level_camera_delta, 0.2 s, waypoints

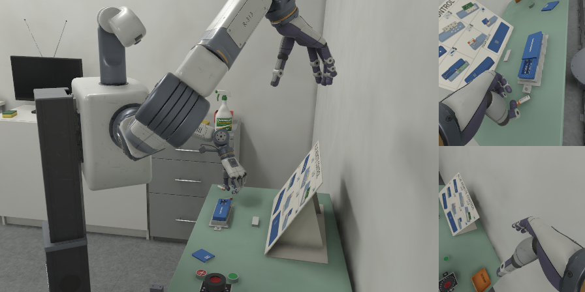R 175 146 926, 0 100 0, 91 0 40, 96, tips 15 -12 123, 21 106 124, 4 106 125, -13 107 122, -28 104 102. L 65 700 1556, 0 100 0, -54 0 84, 9, tips 18 -30 106, 17 -65 108, 7 -43 74, -10 -40 66, -21 -39 60. Base. Camera 733, 1 31 95, 100 -3 0

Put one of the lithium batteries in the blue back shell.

R500500500 L501503505500503500499t500500500i500500500m500500500r500500500l500500500 B500500500
